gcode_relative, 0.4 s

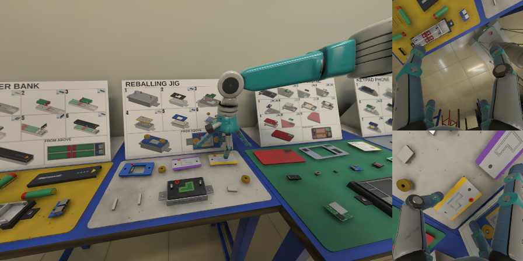R 452 -301 54, 0 1 -100, 91 -41 -1, 65, tips 0 -39 123, 94 0 110, 0 39 123, -93 0 111. L 404 273 270, 0 0 -100, 0 -100 0, 126, tips 0 73 123, 73 0 123, 0 -73 123, -73 0 123. Base. Camera 158 -42 313, 79 -41 -45, -46 -89 0

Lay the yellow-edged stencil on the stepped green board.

T1 G91 G1 X-0.3 Y-0.1 Z-1.7 A0.0 B0.0 C0.0 S65.5
